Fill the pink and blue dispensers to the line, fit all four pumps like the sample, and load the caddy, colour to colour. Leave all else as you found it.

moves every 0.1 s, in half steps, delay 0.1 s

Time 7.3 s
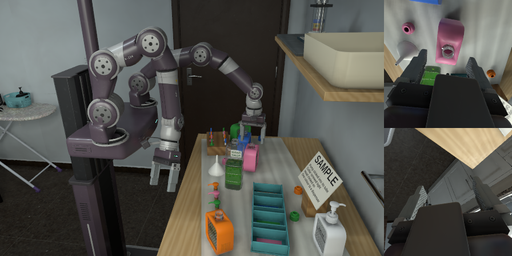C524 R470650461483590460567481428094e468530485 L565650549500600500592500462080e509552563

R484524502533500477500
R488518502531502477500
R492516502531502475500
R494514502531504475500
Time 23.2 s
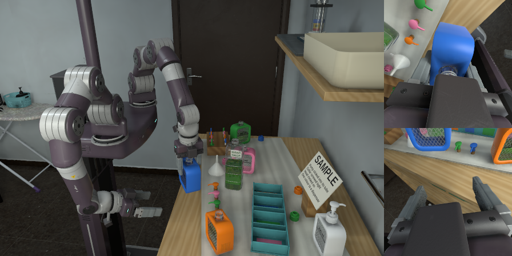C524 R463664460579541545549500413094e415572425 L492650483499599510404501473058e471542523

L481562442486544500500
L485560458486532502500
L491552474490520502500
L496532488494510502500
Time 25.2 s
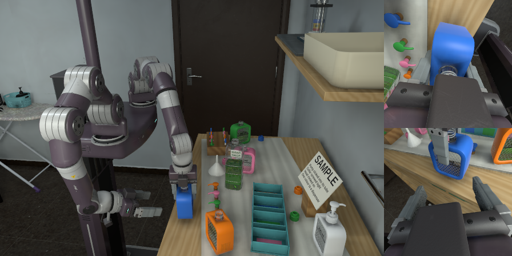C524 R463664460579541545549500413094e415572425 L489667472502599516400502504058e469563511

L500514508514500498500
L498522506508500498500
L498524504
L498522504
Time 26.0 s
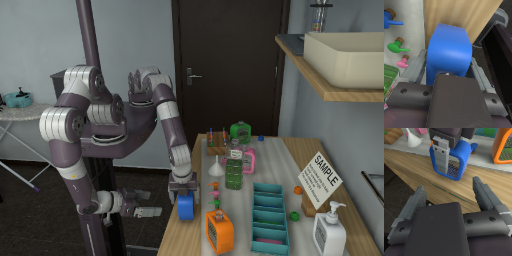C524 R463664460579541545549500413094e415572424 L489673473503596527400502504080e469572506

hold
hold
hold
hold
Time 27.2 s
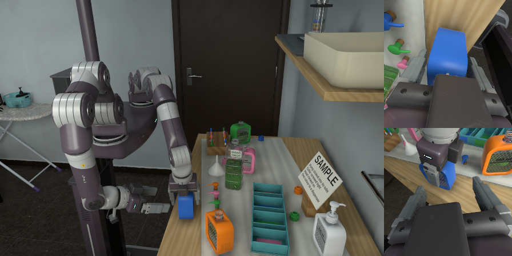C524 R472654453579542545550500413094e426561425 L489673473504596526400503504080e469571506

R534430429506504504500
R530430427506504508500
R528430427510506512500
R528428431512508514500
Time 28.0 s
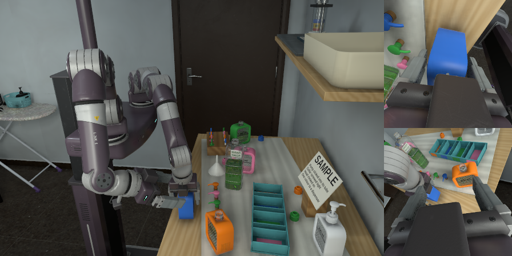C524 R486625425574551545539521411094e436535433 L489673473504596526400503504080e469571506

R545470565517516544500
R525484549509510530500
R506494522
hold
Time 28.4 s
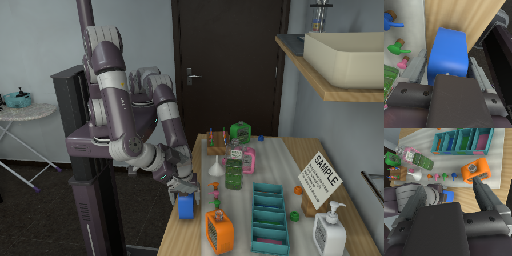C524 R496618434562565544521540411094e443524445 L489673473503596526400503504080e469571506

R496500500500500500500
hold
hold
hold
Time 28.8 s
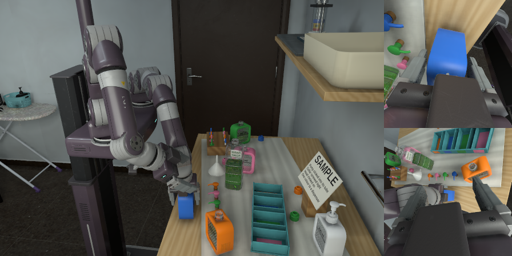C524 R495619434561565544520541411094e443524445 L489673472504596526400503504080e469571506

hold
R498498504
hold
hold
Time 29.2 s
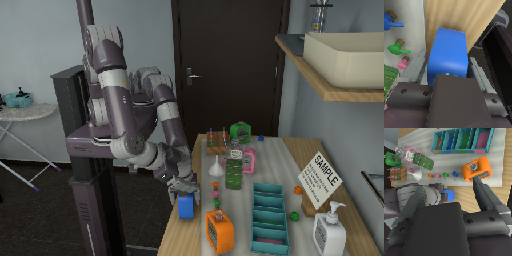C524 R496618434561565544521541411094e443524445 L489673473503596526400503504080e469571506

hold
L498482498484500502500
L498464494472500503500
L498440498478500504500
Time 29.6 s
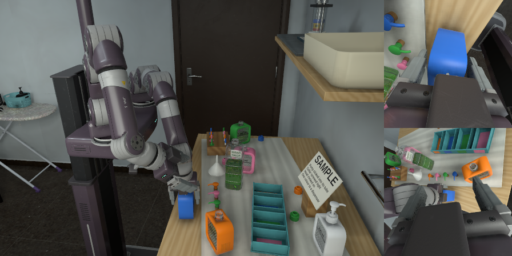C524 R496619434561565544521541411094e443524445 L489671472503598519400502504080e469569507

R498498504 L498428504490498502514
L502416510492494494500
L506416520488488488500
L511444540480484488500
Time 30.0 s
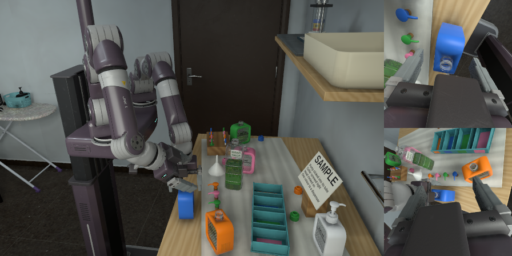C524 R496619434561565544521541411094e443524445 L489656473504599509400504501094e469552513

L517480556474480489500
L521500560470478493500
L523502553468480495500
L525498545468480493500
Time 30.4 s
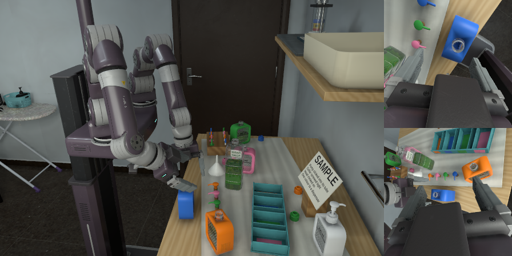C524 R495618434561565544521541411094e443524445 L493652483510599491402509485094e469538523

L527492539470478491500
L529486535472478489500
L531480533472476487500
L535478531474474487500
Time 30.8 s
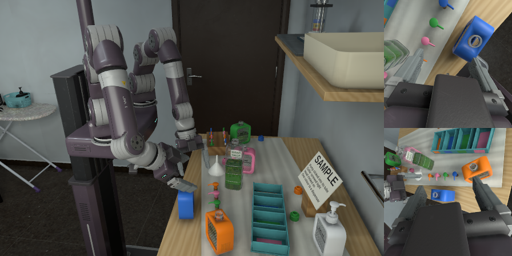C524 R496619434561565544521541411094e443524445 L499650490519594471406509468094e472533531

L537478529474474485500
L535482527476474485500
L533484527478472484500
L531488529480470484500
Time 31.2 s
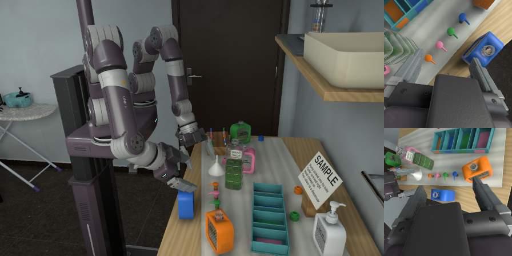C524 R496619434561565544521541411094e443524445 L507646496534585460415510449094e473531537

L527492531480470484500
L527494531482472482500
L525498531482472480500
L523502533482470480500
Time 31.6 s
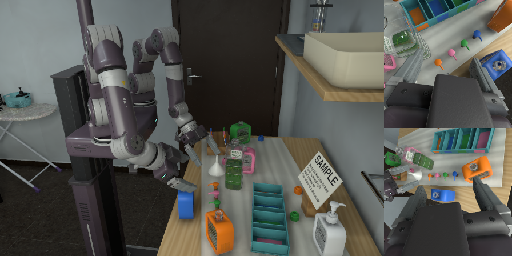C524 R496619434561565544521541411094e443524445 L514645501553574458429511431094e474533538

L523504533482470482500
L523504533484470482500
L523504535482470482500
L521506536482470480500
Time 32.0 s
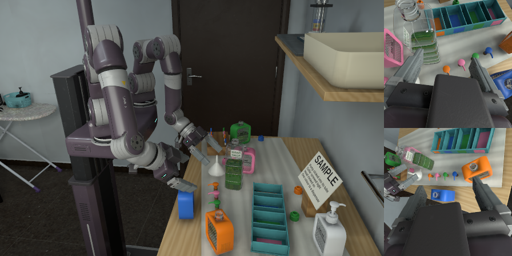C524 R496619434561565544521541411094e443524445 L519646508570561463447510416094e475540534

L521508538480472480500
L521508540480472480500
L521508540480474482500
L513504528488484488500
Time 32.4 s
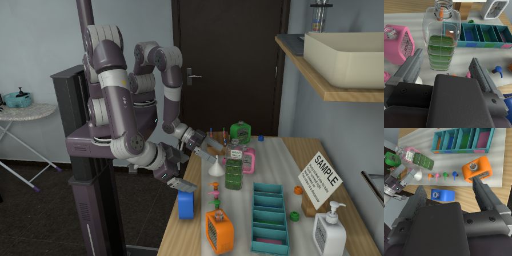C524 R496619434561565544521541411094e443524445 L524647516584545471466503406094e477551530

hold
hold
hold
hold
L524508493498490500500
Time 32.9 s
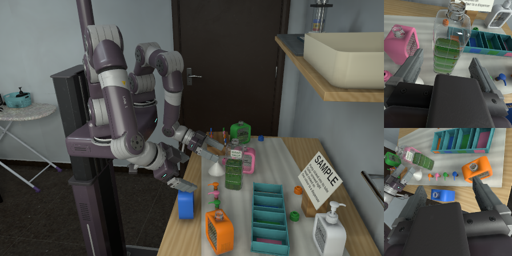C524 R496619434561565544521541411094e443524445 L525648518587541474471501404094e478555529

L550520487498482500500
L562526485
L560526489
L554522493
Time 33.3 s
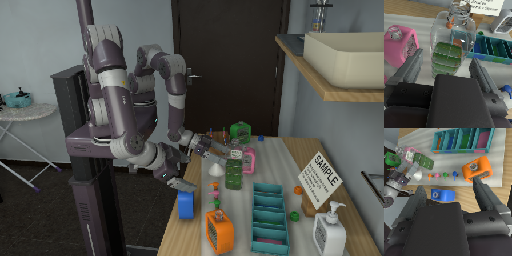C524 R495619434561565544521541411094e443524445 L534651515589541481479500402094e481559528

L544518495500500500500
L532514495
L522510496
L514504498
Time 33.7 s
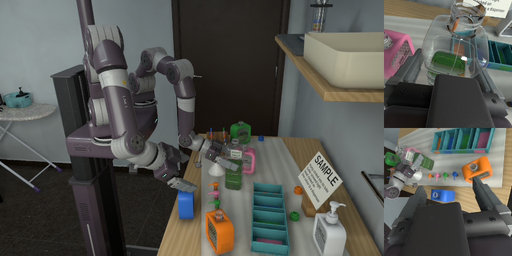C524 R496619434561566544521541411094e443524445 L544656514589541481479500402094e487563530

L506502500
L502500500
hold
hold
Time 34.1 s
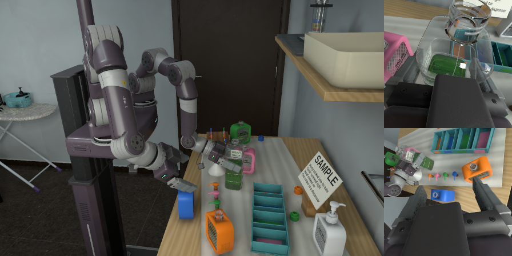C524 R496619434561565544521541411094e443524445 L546657513589541481479500402094e488564530

L498498504500500500460
L498498504500500500460
L498500504500500500460
L498500504500500500490
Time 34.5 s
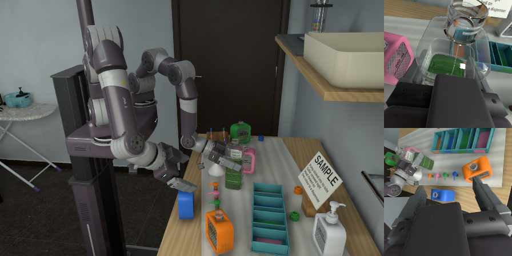C524 R496619434561565544521541411094e443524445 L546657513589541481479500402073e488564530

L498500504500500500490
L498500504500500500490
hold
hold
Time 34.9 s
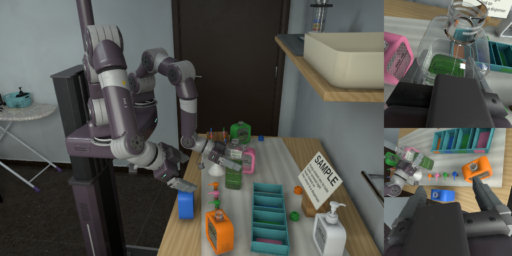C524 R496619434561565544521541411094e443524445 L546657513589541481479501402073e488564530

hold
hold
R511508530 L498472502
R527518559 L500442504
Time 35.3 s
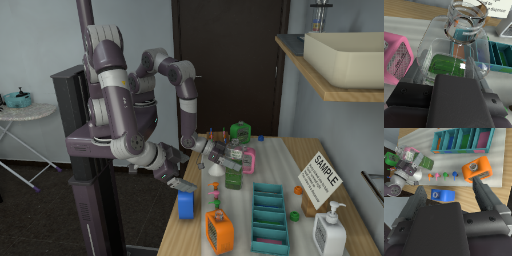C524 R496619434561565544521541411094e443524445 L546657513589541481479501402073e488564531

R534524583 L506412504506504498500
R538530593 L508400508516510496500
R540536599 L522392516530520495500
R542540599498500500500 L535394529540526493500
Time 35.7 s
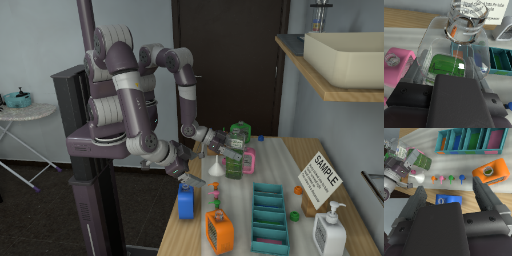C524 R503624449561566544521541411094e449525450 L547643514588543481476507403073e486550535

R542542597496500500500 L547404543546528491500
R540544597494500500500 L551416555550530487500
R540548595492500500500e545534555 L546430573552528485500e503466542
R538550593490498500500 L538450589550522483500e511470564
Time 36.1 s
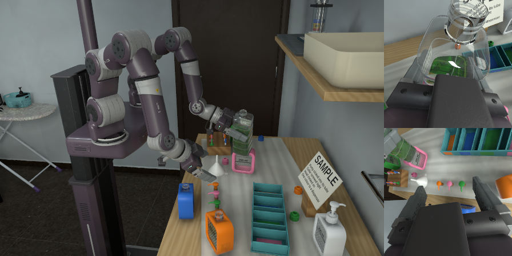C524 R513633469561567543521539410094e459529458 L556624521587544477458539418073e485533549

R536552591486496500500 L526478601546514481500
R536556589482496500500 L516506608545508477500
R536558587476496501500 L504532604541496477500
R536560585472494503500 L500552598537486477500
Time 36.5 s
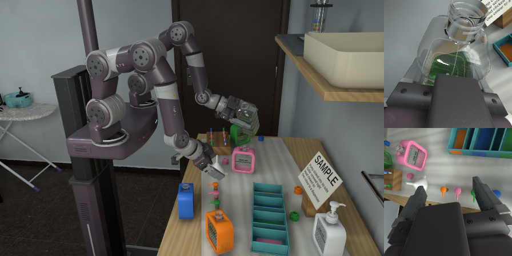C524 R522645487560571538523530407094e468538472 L563619541590539481457570442073e489531561

R534558581466492505500 L496564588533476477500
R532554577464490505500 L494570580528470479500
R532542573464488507500 L494572568524468483500
R530530569464484509500 L493572558520468486500
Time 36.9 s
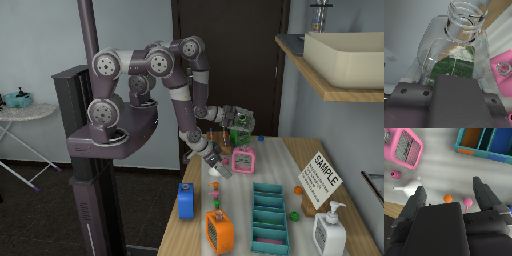C524 R530657504555580523527509404094e474546489 L563632560597526501477587457073e500548561

R527508563470480511500 L493564544514470488500
R523490557478478512500 L493554532510474492500
R523472551486476512500 L494550520508480494500
R521460544490470514500e528470521 L494550510506488496500
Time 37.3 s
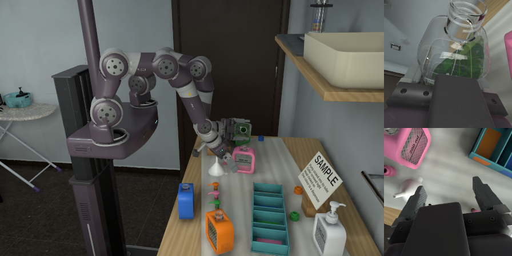C524 R537660517546588512540491409094e475550501 L563646570596517524493593464073e506567557

R521452540496464512500 L494540504504494498500
R519448536502462510500 L494518500502496500500
R513448534508462508500
R515450532510464506500 L496494496
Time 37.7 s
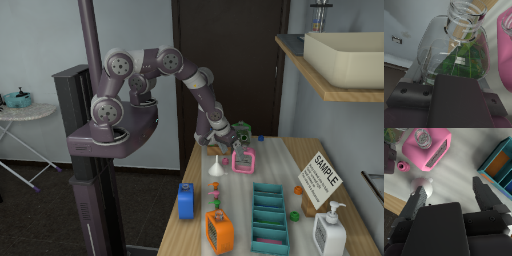C524 R542652526535592518561492421094e477546503 L563655572594515530496594466073e507577555

R511464524510472504500
R506482512
R502494502502496500500
hold
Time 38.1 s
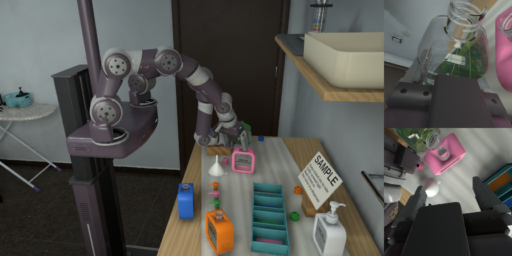C524 R544644531527592529575499434094e477546501 L563654572594515530496594465073e507577555

hold
hold
R496498498
R496498496 L496494498
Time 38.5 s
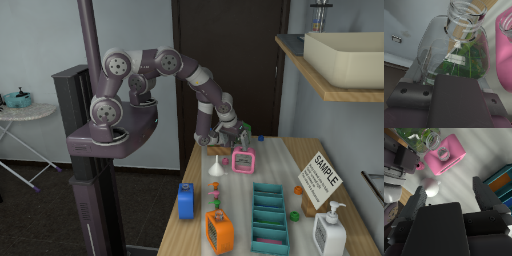C524 R544644531527592529575499434094e477546501 L563654572594515530496594465073e507577555

R496498496 L496494496
R496498496
hold
hold
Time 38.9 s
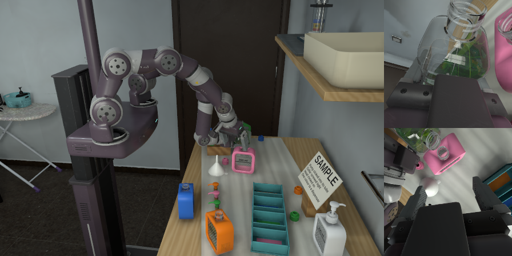C524 R544644531527592529575499434094e477546500 L563654571594515530496594465073e507576554

R499500472492510498500
R497502442486522498500
R484494420480532496500
R472492417482536492500
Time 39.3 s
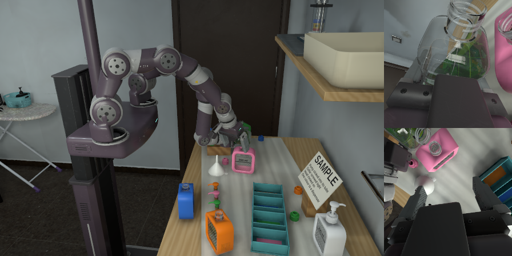C524 R544645525530593523570495429094e476545500 L563654572594515530496594465073e507576554

R473514453495528476500
R484542492507516462500e494516506
R499552524519502452500e512542510
R511544536525494447500
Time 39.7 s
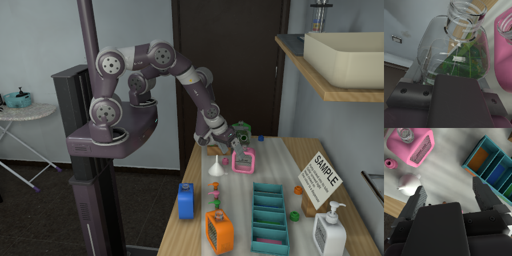C524 R540648515547588512553482417094e473541499 L563654571594515530496594465073e507576554

R511534542537484453500
R507522538545474463500
R501516534549466475500
R497512530546464479500 L496496500504500498500
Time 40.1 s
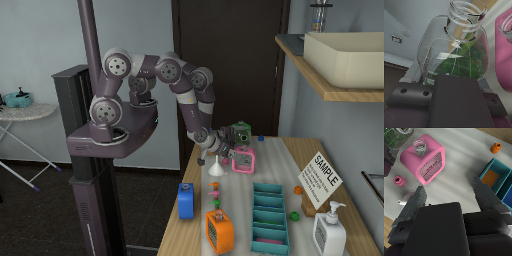C524 R543656523569563535556484419094e478555497 L563654572594515530496594465073e507576554

R497510526542464483500 L498496500
R496508522534470487500
R494504514522482492500
L496494500
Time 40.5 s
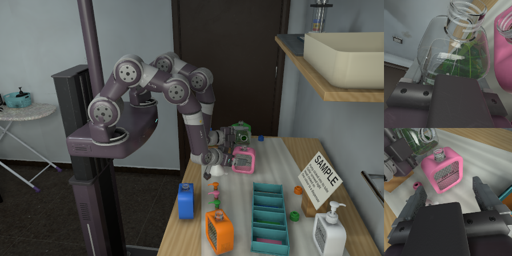C524 R543659528563540566573499432094e485570489 L563654572594514530497594466073e507577554

R496498500502498498500
hold
hold
hold
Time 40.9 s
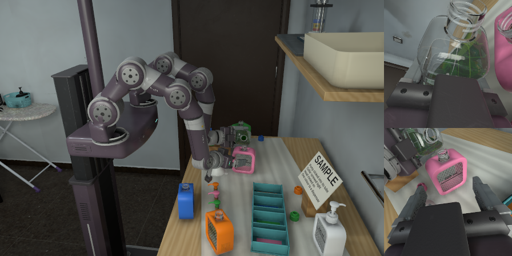C524 R543659529562537570575500434094e486572488 L563654572594514530497594466073e507577554

hold
R498498502
hold
hold
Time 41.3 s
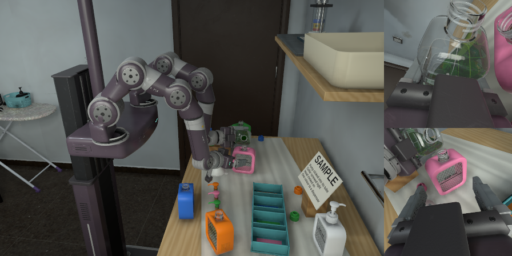C524 R543660529561537570575500434094e486572488 L563654572594514530497594466073e507577554

hold
L500496494508500500500
L500494488514500500500
L500492492518500498500
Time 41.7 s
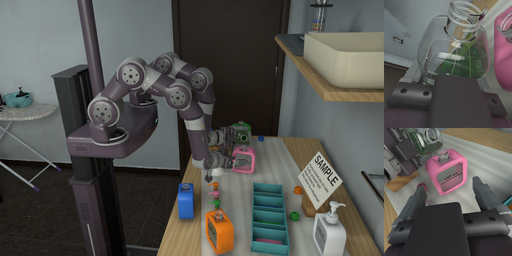C524 R543660529561537570575500434094e486572488 L563654571594514531497595468073e507577554

L498490498518500498500
L496490502514500498500
L496490500512500498500
L498492500510500500500
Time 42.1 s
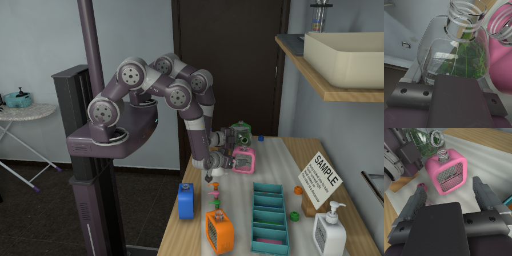C524 R543660529562537570575500434094e486572488 L563653570594509532498598478073e507578552

L498494500508500500500
L498494500
L498494500506500498500
L498492502508500498500
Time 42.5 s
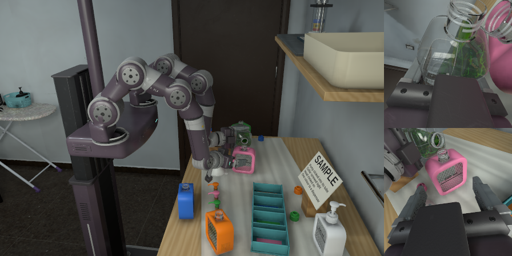C524 R543660529562537570575500434094e486572488 L563652570594508532498599483073e507579552

L498492504
L498492506506500500500
hold
L496494502504500500500
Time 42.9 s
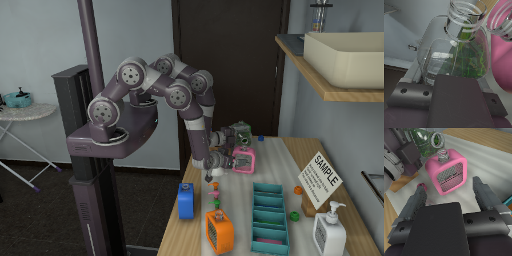C524 R543660529562537570575500434094e486572488 L563652571594506533498599487073e507579553

L496494502504500500500
L498492504506500498500
L498492504506500498500
hold
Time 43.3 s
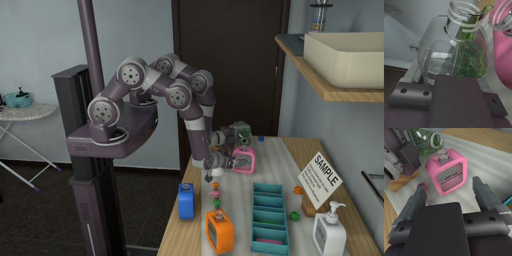C524 R543659529562537570575500434094e486572488 L563651572594505533498599489073e507579553

L498494502504500500500
hold
L498494502504500500500
L496494500
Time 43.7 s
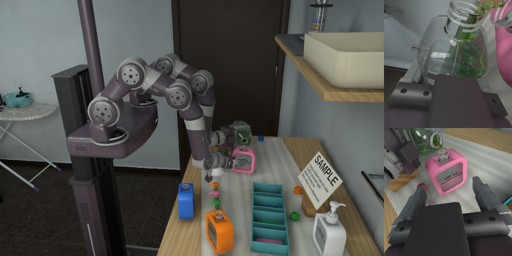C524 R543660529562537570575500434094e486572488 L563651572594504533499600491073e507579554

hold
hold
hold
L498494500502500498500
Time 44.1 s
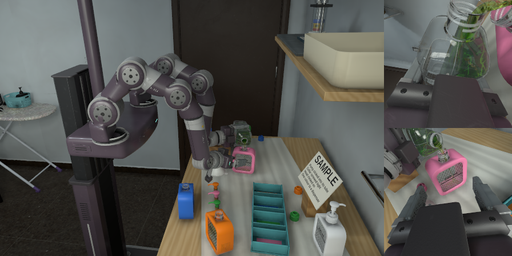C524 R543660529562537570575500434094e486572488 L563651572594504533498600492073e507579554

hold
L498496500504500500500
L498496500
hold
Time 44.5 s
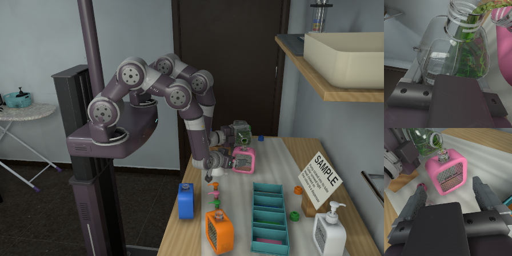C524 R543660529562537570575500434094e486572488 L563650572594503533499600493073e507579554

hold
hold
hold
hold
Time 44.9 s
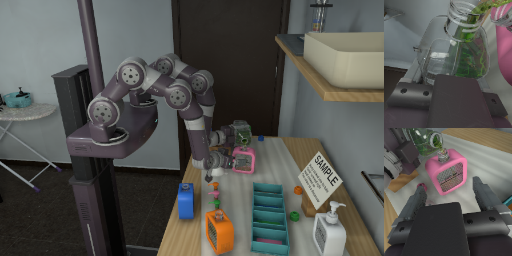C524 R543660529562537570575500434094e486572488 L563650572594503533499600494073e507579554

hold
L498494500
L498494500504500500500
hold
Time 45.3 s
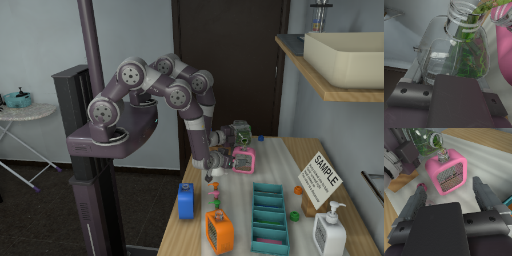C524 R543660529562537570575500434094e486572488 L563650572594503533499600494073e507579554

hold
hold
hold
L496494500502500498500
